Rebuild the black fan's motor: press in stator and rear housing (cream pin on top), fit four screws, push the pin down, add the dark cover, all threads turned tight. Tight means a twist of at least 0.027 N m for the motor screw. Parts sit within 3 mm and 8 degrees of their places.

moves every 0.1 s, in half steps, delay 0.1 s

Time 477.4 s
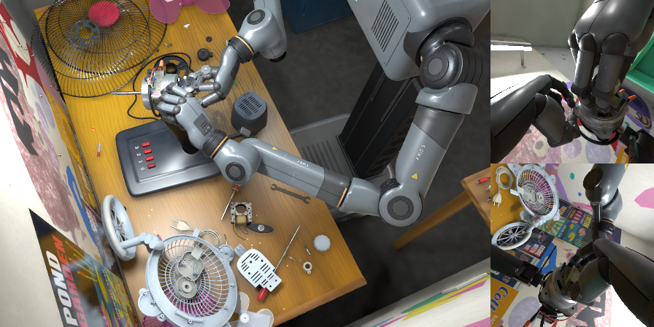C568 R479744391405528489512501401029t515524623i526570625m506570626r486543557e529753505 L467740378417539540522589460005t517468608i525436611m506456575r487459566e595745326

Li500499501
R503498502 L502498501i500501500
Li500503498
Li500504497
L502506501i500505497
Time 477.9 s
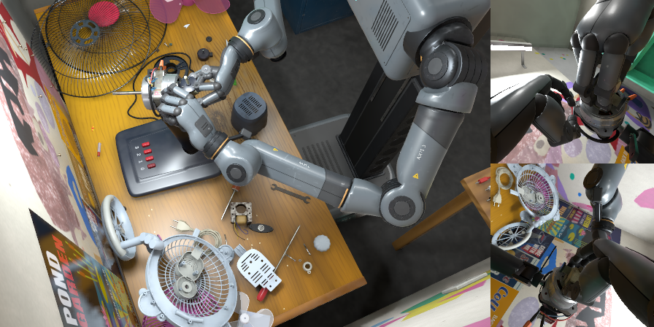C568 R479744391405528489512501401029t515524623i526570625m506570626r486543557e529753505 L467740378417539540522589460005t517468608i525437610m506456575r487459566e595745326

L503512502
L500514504
L492510505
L491504506
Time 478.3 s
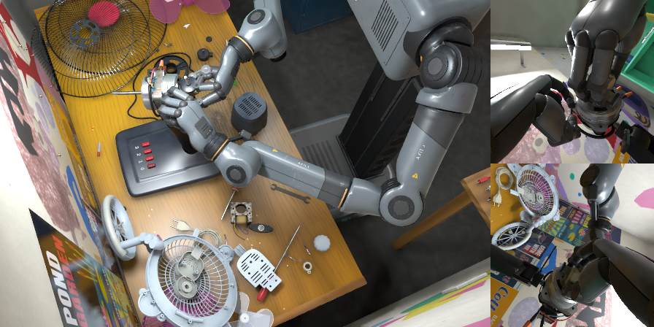C568 R479744391405528489512501401029t515524623i526570625m506570626r486543557e529753505 L466742378417538541522589460003t517468608i525440608m506456575r487459566e595746327

L491500506i500499501
L493498508
L493498508
R504498505 L494496510i500496503
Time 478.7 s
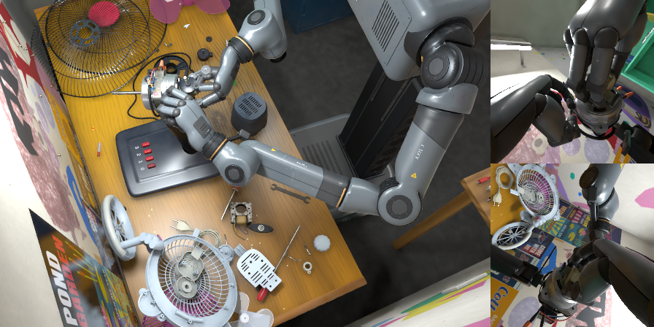C568 R479744391405528489512501401029t515524623i526570625m506570626r486543557e529753504 L466742378417538541522589460002t517468608i525443607m506456575r487459566e594746327

L494494510
L494492510i501494504
L494492510i501493505
L499490506
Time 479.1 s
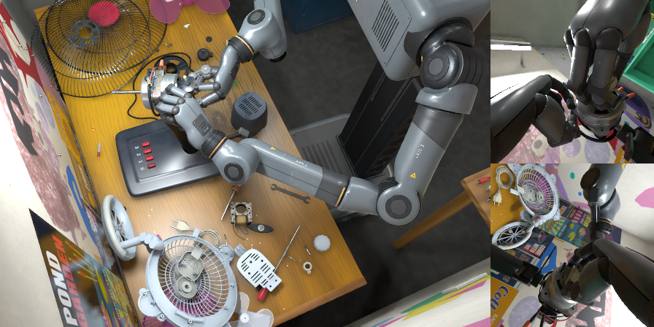C568 R479744391405528489512501401029t515524623i526570625m506570626r486543557e529753505 L466740379417538540522589460002t517468608i525443606m506456575r487459566e594746327

L504492500i501492506
L507496497i501492505
L508500495
L505500496i500496502
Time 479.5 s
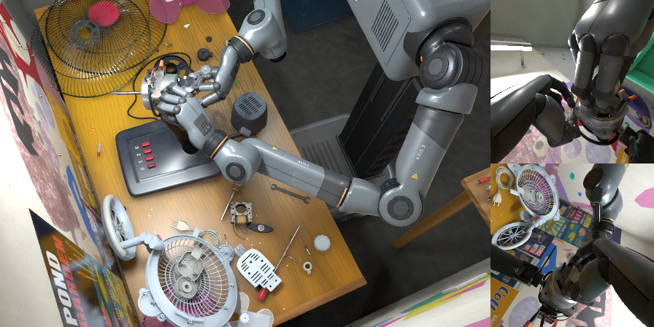C568 R479744391405528489512501401029t515524623i526570625m506570626r486543557e529753505 L467740378417539540522589460006t517468608i526435612m506456575r487459566e595746326

R503498502 L502500497i500501499
Li500504497
Li500505497
Li500505497
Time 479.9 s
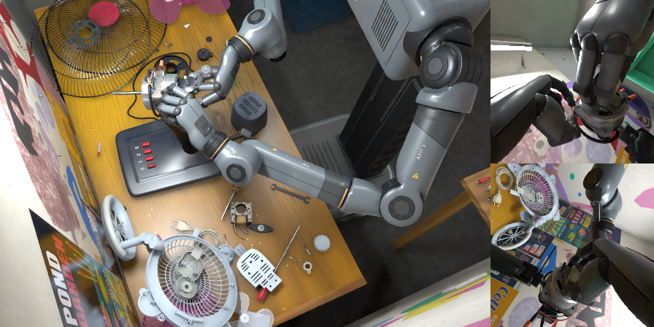C568 R479744391405528488512501401029t515524623i526570625m506570626r486543557e529753505 L467740378417539540522589460005t517468608i525438610m506456575r487459566e595745326

L504504500i500502499
L504512500
L499514502
L492510505
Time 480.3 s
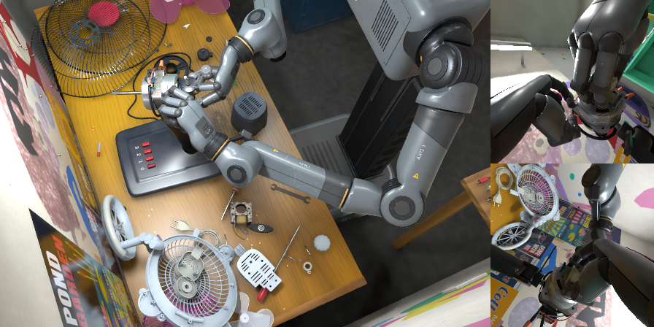C568 R479744391405528488512501401029t515524623i526570625m506570626r486543557e529753505 L467742378417539540522589460004t517468608i525440609m506456575r487459566e595746327

L491502506
Rt512556465i497467486 L493500508
L492498509
L494498510i500498502
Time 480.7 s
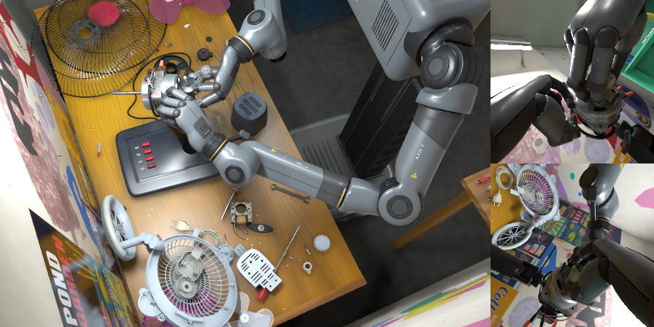C568 R479744391405528489512501401029t516524623i526570625m506570626r486543557e529753505 L466742378417538541522589460002t517468608i525442607m506456575r487459566e594746327

R504498505 L494496510
L494494510i500495503
L494492510i501494504
R505500503 L495492511
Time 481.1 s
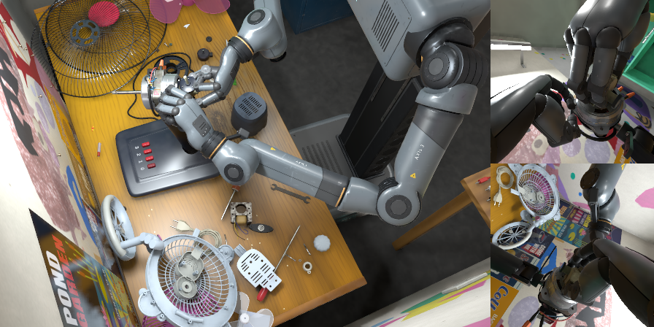C568 R479744391405528489512502401029t516524623i526570625m506570626r486543557e529753505 L465741379417538540522589460002t517468608i525443606m506456575r487459566e594746327

L500492507i501493505
L504492500i501492505
L508496495i501493505
L508498495
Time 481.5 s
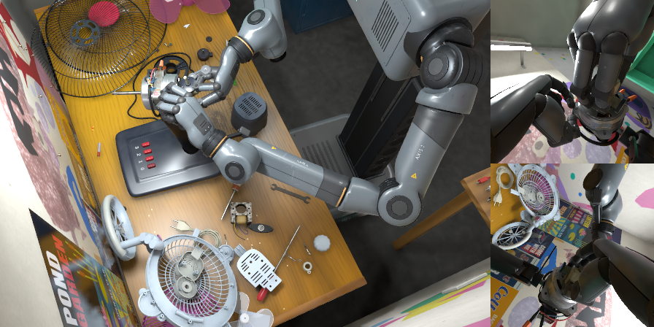C568 R479744391405528489512502401029t516524623i526570625m506570626r486543557e529753505 L466739378417539540522589460005t517468608i525437610m506456575r487459566e595746326

L505500496
R503500502 L502500497i500499500
Li500503498
Li500504497
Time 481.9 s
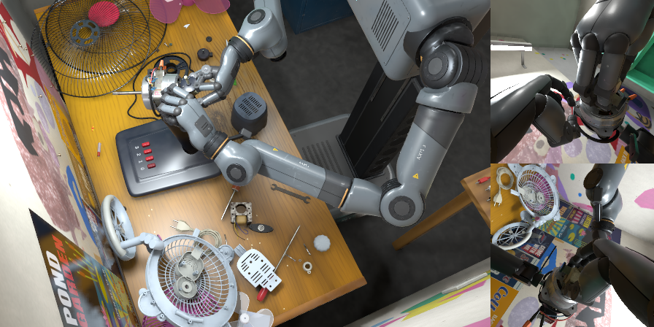C568 R479744391405528489512502401029t516524623i526570625m506570626r486543557e529753505 L467740378417539540522589460006t517468608i525436611m506456575r487459566e595745326

Li500504498
L502504501
L503512502
L498516503
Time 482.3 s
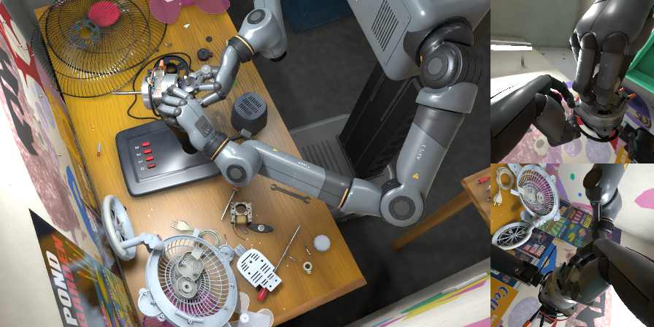C568 R479744391405528489512502401029t516524623i526570625m506570626r486543557e529753505 L467741378417539540522589460004t517468608i525440609m506456575r487459566e596746326

L492510505
L491504506
L490502508i500499500
L492500509
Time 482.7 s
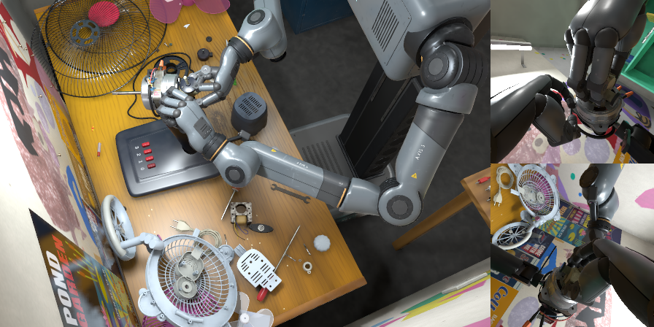C568 R479744391405528489512502401029t516524623i526570625m506570626r486543557e529753505 L466742378417538541521589460003t517468608i525441608m506456575r487459566e594746327

L494498510
R504498505 L494496510i500497503
L494494510
L494492510i500495504
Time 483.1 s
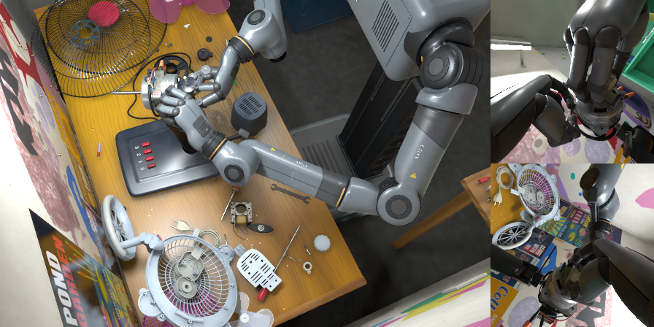C568 R479744391405528489512502401029t516524623i526570625m506570626r486543557e529753505 L466741379417538540522589460002t517468608i525443606m506456575r487459566e594746327

R505500503 L495492511i501494505
L500490507i501492505
L504492500i501492505
L507496497i501492504
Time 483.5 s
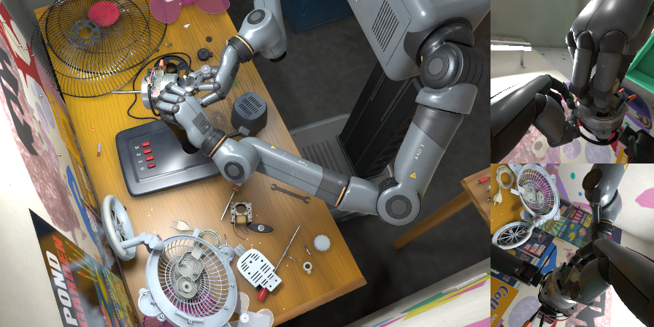C568 R479744391405528489512502401029t516524623i526570625m506570626r486543557e529753505 L466739379417538541522589460004t517468608i525440609m506456575r487459566e594746327

Rt510556466m500467483 L506500494
R505498503 L506500494i500497502
Li500502499
L503498499i500505498
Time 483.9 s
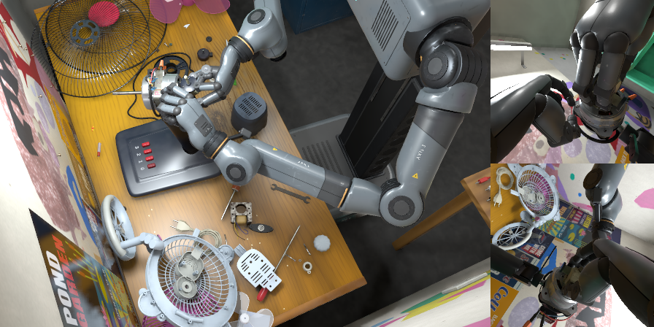C568 R479744391405528489512501401029t516524623i526570625m506570626r486543557e529753505 L467740378417539540522589460006t517468608i526435612m506456575r487459566e595745326

Li500504497
Li500503498
L502504501
L503512502
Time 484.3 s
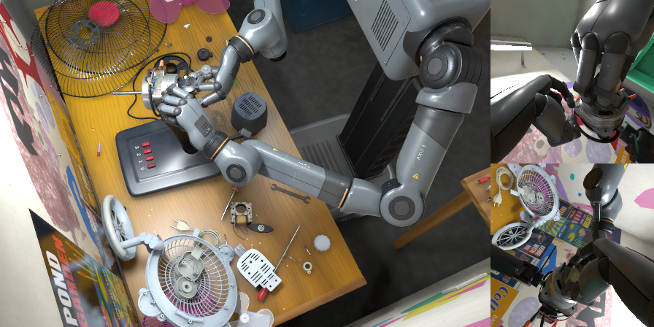C568 R479744391405528488512501401029t516524623i526570625m506570626r486543557e529753505 L467740377417539540522589460004t517468608i525439609m506456575r487459566e595745326

L500516504
L492510505
L491504506
R503498502 L491502506i500499501
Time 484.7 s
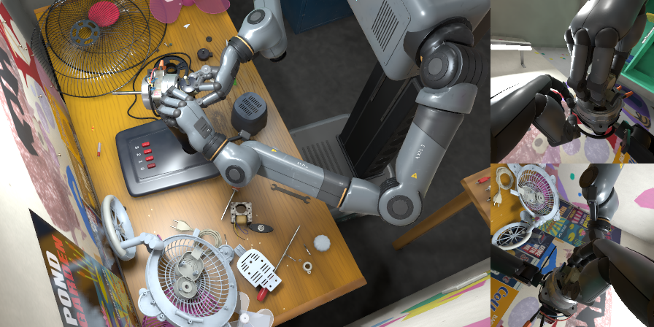C568 R479744391405528489512501401029t516524623i526570625m506570626r486543557e529753505 L466742378417538541522589460003t517468608i525441608m506456575r487459566e595746327

L493498508
L494496510i500498502
R504498505 L493496512i500497503
L494494510
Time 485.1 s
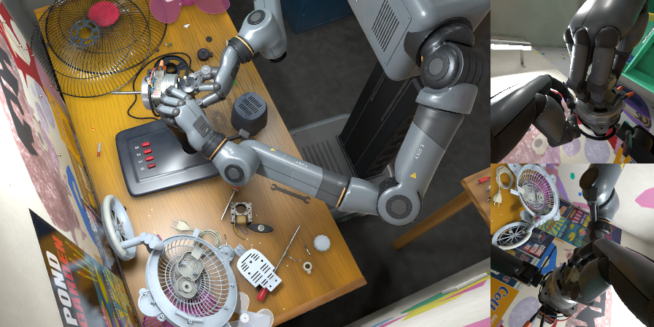C568 R479744391405528489512501401029t516524623i526570625m506570626r486543557e529753505 L466741378417538540522589460002t517468608i525443606m506456575r487459566e594746327

L495492511i501494504
L495492511i501493505
L499492506
L504492500i501492506
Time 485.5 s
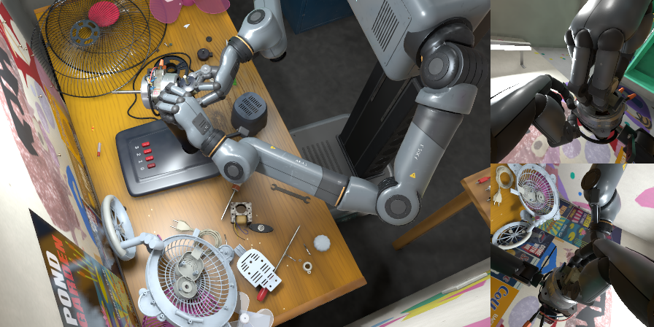C568 R479744391405528489512501401029t516524623i526570625m506570626r486543557e529753505 L466740379417538541522589460002t517468608i525442608m506456575r487459566e594746327

L507496497i501492505
L506500494
L505500496i500496502
R505498503 L504498498i500499500
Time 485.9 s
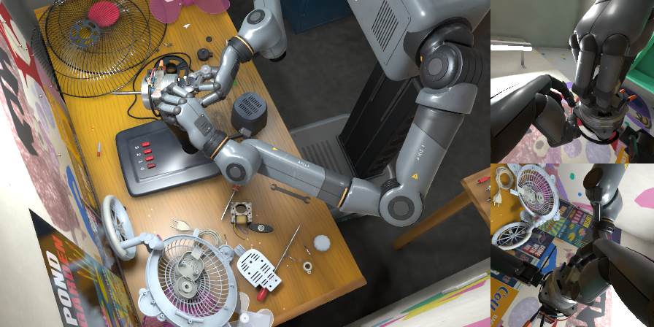C568 R479744391405528488512501401029t516524623i526570625m506570626r486543557e529753505 L467740378417539540522589460006t517468608i526435612m506456575r487459566e595746326

R503498502 L503498499i500503498
Li500505497
hold
L502504501
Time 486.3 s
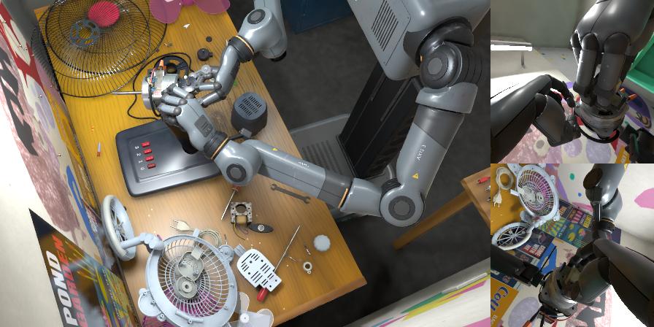C568 R479744391405528488512501401029t516524623i526570625m506570626r486543557e529753505 L467740378417539540522589460004t517468608i525439610m506456575r487459566e595745326

L503512502
L499514502
L492510505
L491504506
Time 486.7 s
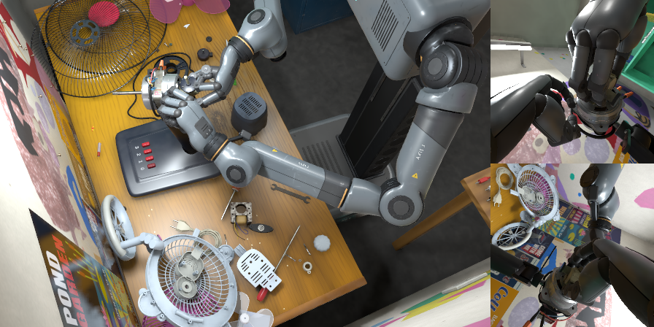C568 R479744391405528489512501401029t516524623i526570625m506570626r486543557e529753505 L466742378417538540522589460003t517468608i525440608m506456575r487459566e595746327

L492502509
L494500510
L494498510
L493496512i500497502
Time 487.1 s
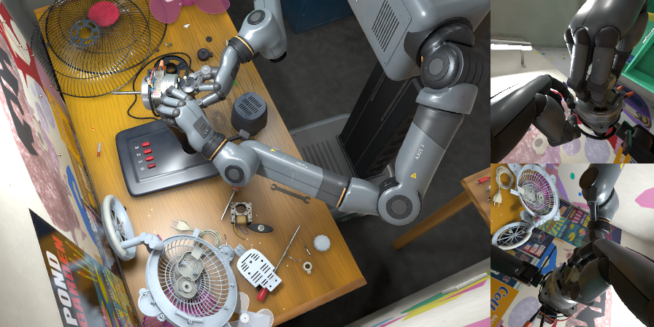C568 R479744391405528489512501401029t516524623i526570625m506570626r486543557e529753505 L466741378417538540522589460002t517468608i525442607m506456575r487459566e594746327

R504498505 L494494513i500496503
L495492511i501494504
L495492511
L500492507i501492505
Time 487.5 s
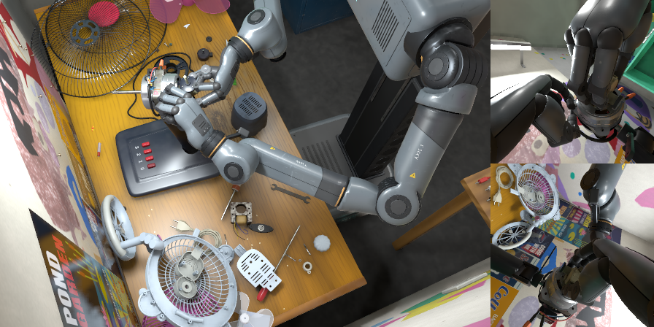C568 R479744391405528489512501401029t516524623i526570625m506570626r486543557e529753505 L465740379417538540522589460002t517468608i525443606m506456575r487459566e594746327

L504492500
L508496495i501493504
R505498503 L507498492i500495503
L506500494
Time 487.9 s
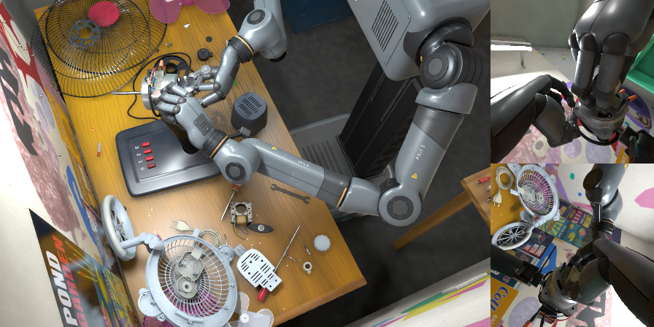C568 R479744391405528489512501401029t516524623i526570625m506570626r486543557e529753505 L466739378417539540522589460006t517468608i526435611m506456575r487459566e595746326

R503498502 Li500503498
Li500505498
Li500504498
hold
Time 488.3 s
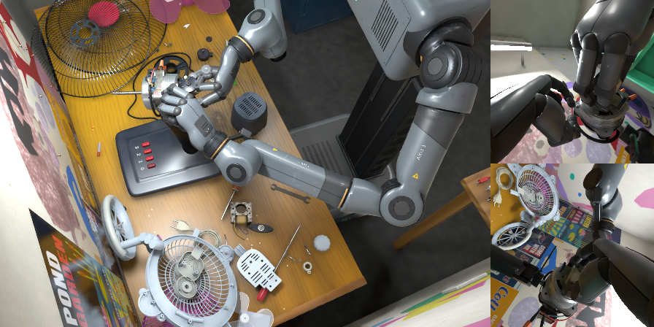C568 R479744391405528488512501401029t516524623i526570625m506570626r486543557e529753505 L467740378417539540522589460004t517468608i525439610m506456575r487459566e595745326

L503504502
L503514502e503498499
L499516502e497500501
L492510505
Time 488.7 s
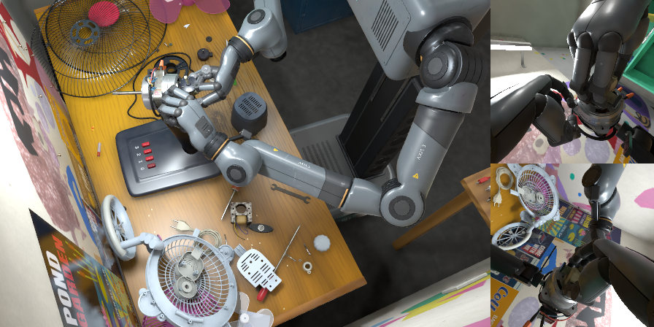C568 R479744391405528489512501401029t516524623i526570625m506570626r486543557e529753505 L467742378417539540522589460004t517468608i525439609m506456575r487459566e595745326

L490504508
L492500509
L494500510
L494498510
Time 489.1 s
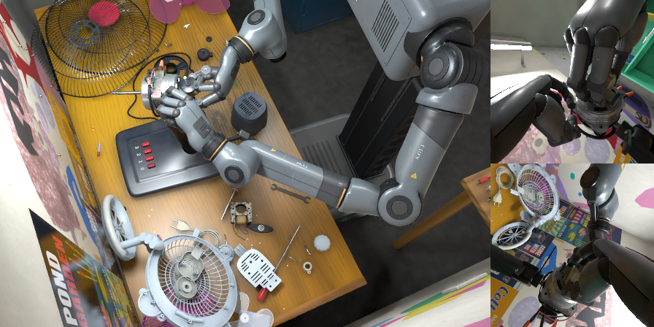C568 R479744391405528489512501401029t516524623i526570625m506570626r486543557e529753505 L466742378417538541522589460003t517468608i525442607m506456575r487459566e594746327

R504498505 L495496511i500496503
L495494511
L495494511i501494504
L495492511
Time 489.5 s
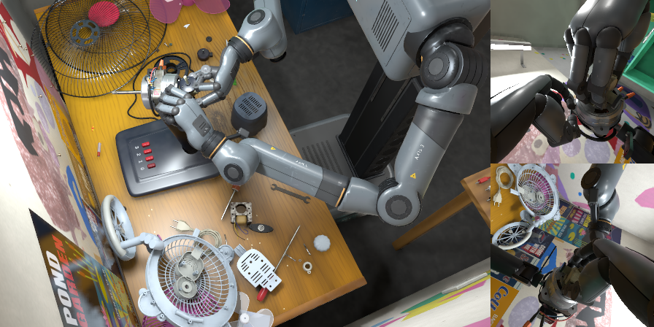C568 R479744391405528489512501401029t516524623i526570625m506570626r486543557e529753505 L465741379417538540522589460002t517468608i525444606m506456575r487459566e594746327

L500490507i501492505
L506490501i501491506
L508496495
R505498503 L507500492
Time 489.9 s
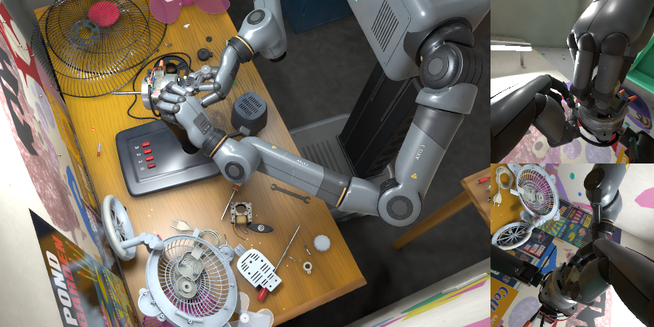C568 R479744391405528489512501401029t516524623i526570625m506570626r486543557e529753505 L466739379417539541522589460005t517468608i525436611m506456575r487459566e595745326

R503498502 L506502494i500500499
L504500498i500503498
Li500504497
Li500503498
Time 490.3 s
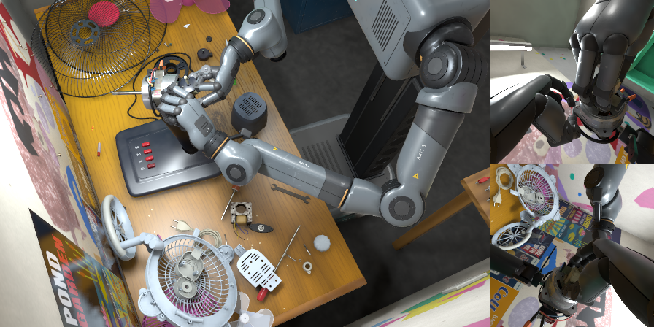C568 R479744391405528489512501401029t516524623i526570625m506570626r486543557e529753505 L467740378417539540522589460005t517468608i525438609m506456575r487459566e595745326

Li500502499
L503504499
L503512499
L499516502
L492510505
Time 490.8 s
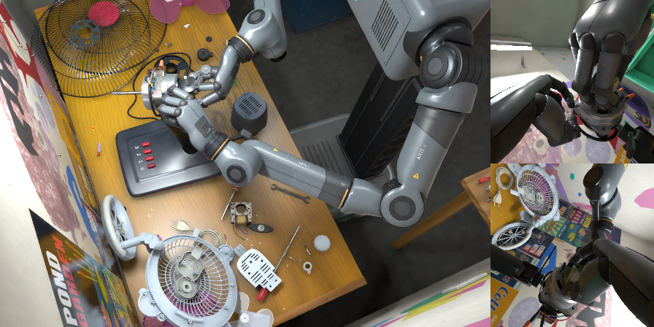C568 R479744391405528489512501401029t516524623i526570625m506570626r486543557e529753505 L467741377417539540522589460004t517468608i525440609m506456575r487459566e595746326

L490504508
L493500508
L495498509
L494496510i500498502
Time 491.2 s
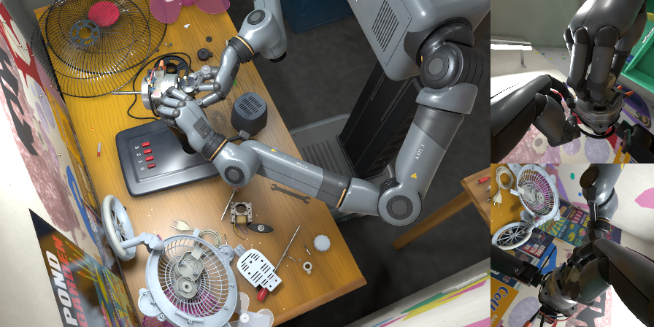C568 R479744391405528489512501401029t516524623i526570625m506570626r486543557e529753505 L466742378417538540522589460003t517468608i525442607m506456575r487459566e594746327

R504498505 L494496510i500497503
L495494511i500495504
L495492511i501494504
L495492511i501493504
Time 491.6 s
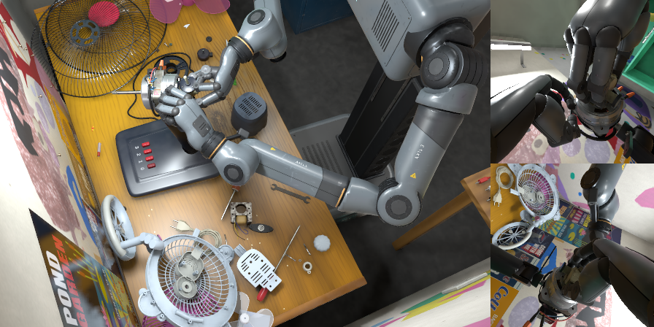C568 R479744391405528489512501401029t516524623i526570625m506570626r486543557e529753505 L466741379417538540522589460002t517468608i525444607m506456575r487459566e594746327

L500490507i501492505
L505488503i501491505
L508496495i501492505
L507500492
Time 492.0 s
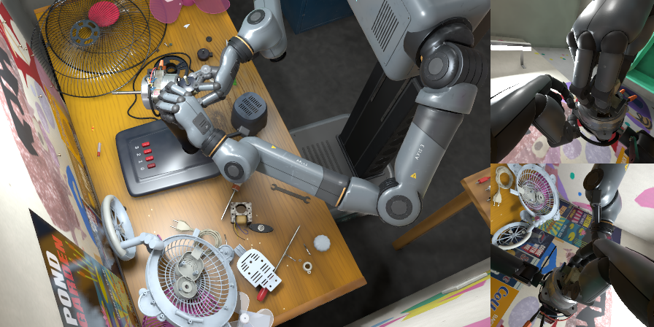C568 R479744391405528489512501401029t516524623i526570625m506570626r486543557e529753505 L466739379417538541522589460005t517468608i525438610m506456575r487459566e594745326

R503498502 L507500492i500499500
Li500501499
Li500504498
Li500504498
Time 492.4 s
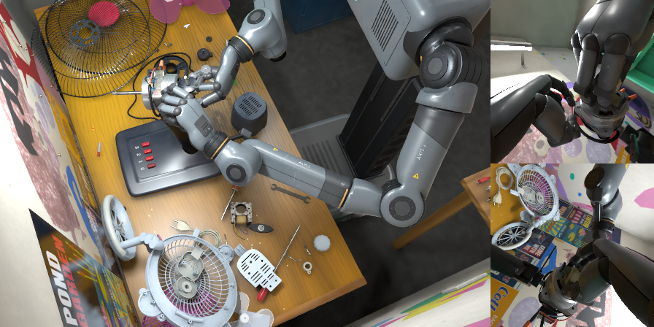C568 R479744391405528489512501401029t516524623i526570625m506570626r486543557e529753505 L467739378417539540522589460006t517468608i526435611m506456575r487459566e595745326

L502500501
L502506501i500502499
L503514502
L498514503
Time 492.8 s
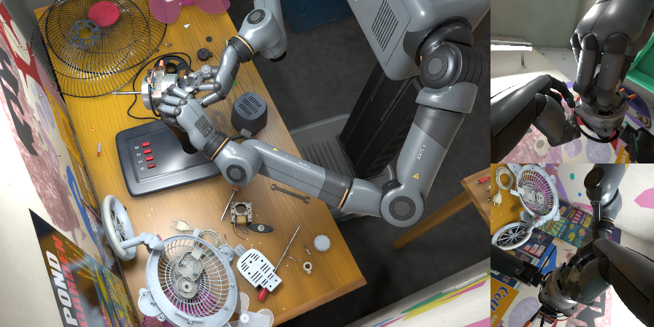C568 R479744391405528488512501401029t516524623i526570625m506570626r486543557e529753505 L467740377417539540522589460004t517468608i525439609m506456575r487459566e596745326

L492510505
L491504506
L493502508
L494500510i500499501
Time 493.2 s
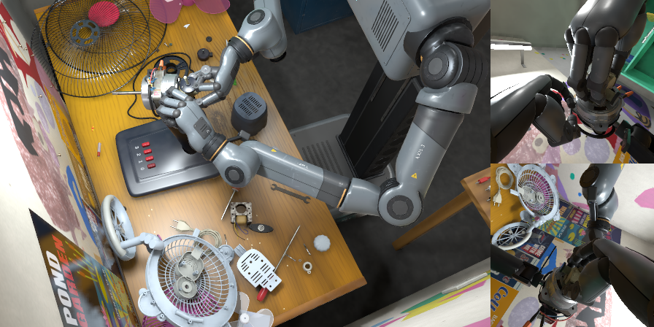C568 R479744391405528489512501401029t516524623i526570625m506570626r486543557e529753505 L466742378417538541522589460003t517468608i525441608m506456575r487459566e594746327

L494498510
R504498505 L494496510i500497502
L495494511i500496503
L495492511i501494504
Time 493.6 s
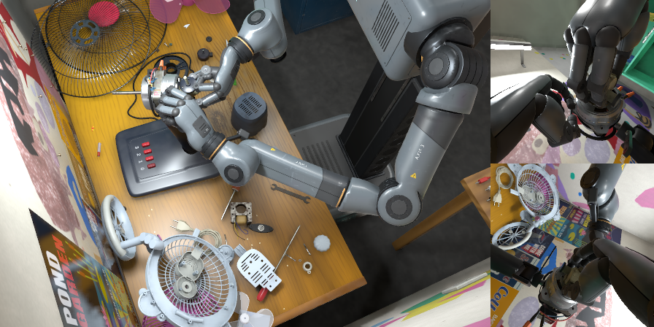C568 R479744391405528489512501401029t516524623i526570625m506570626r486543557e529753505 L466741378417538540522589460002t517468608i525443606m506456575r487459566e594746327

L495492511
L500492507i501492505
L506492501
L507496497i501493504
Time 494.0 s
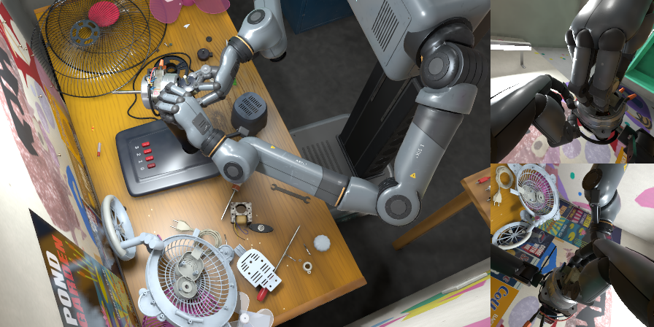C568 R479744391405528489512501401029t516524623i526570625m506570626r486543557e529753505 L466740379417538541522589460003t517468608i525440608m506456575r487459566e594745326

L506500494
R503498502 L507500492
Li500502499
R503498502 Li500504498
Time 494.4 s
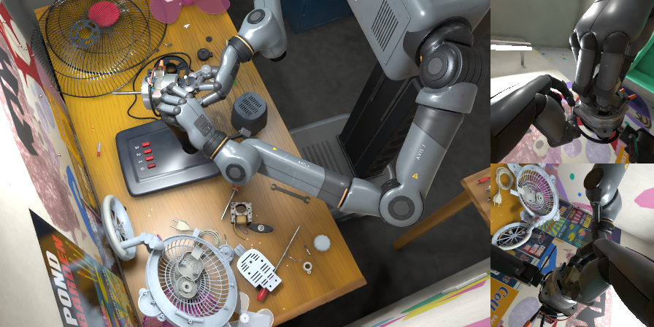C568 R479744391405528488512501401029t516524623i526570625m506570626r486543557e529753505 L467740378417539540522589460006t517468608i526435611m506456575r487459566e595745326

Li500504498
hold
L502506501
L503514502
